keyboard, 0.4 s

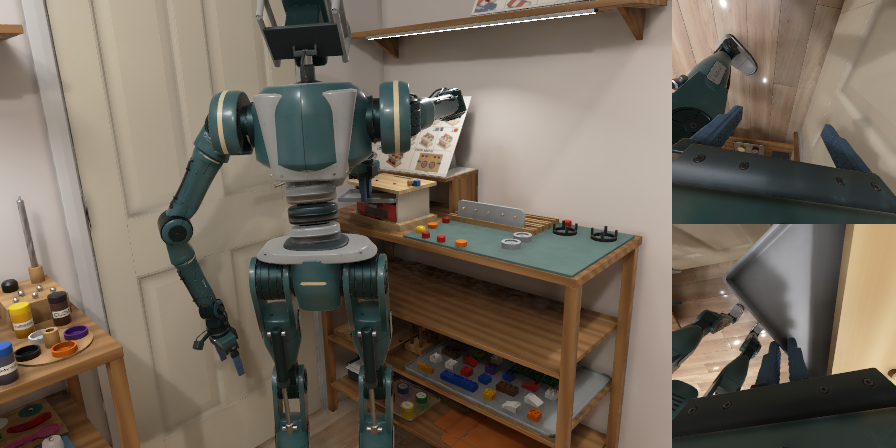R 78 414 1748, 2 100 1, 68 -2 73, 12. L -384 873 1504, 16 98 13, -62 0 79, 110. Base. Camera 1387, -2 28 96, 100 6 0

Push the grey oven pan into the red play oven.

R> d5 f7 w5 i3 l4 x11
